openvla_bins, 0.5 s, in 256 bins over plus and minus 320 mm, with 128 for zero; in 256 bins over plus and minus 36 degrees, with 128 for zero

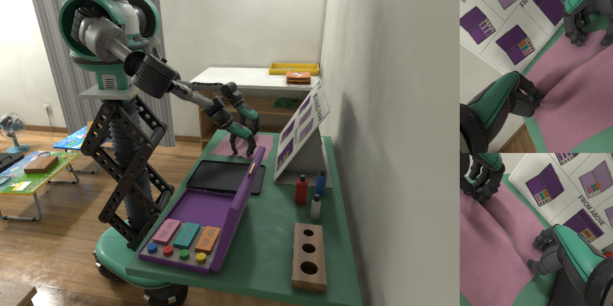R 49 -7 1231, 3 89 45, 100 -4 2, 32, tips 15 22 125, 21 70 125, 4 69 125, -13 69 122, -28 72 109. L 87 -85 1390, 3 89 45, -88 -19 44, 0, tips 14 -46 120, 20 -51 124, 5 -53 122, -12 -52 122, -28 -54 109. Base. Camera 1358, -2 -90 -45

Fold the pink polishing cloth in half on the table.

128 127 128 128 128 128 91 128 129 128 128 128 128 128 128 128 128 128 128 128 128 128 128 128 128 128 128 128 0 127 134 132 129 125 130 128 128 129 128 129 128 128 130 128 128 128 128
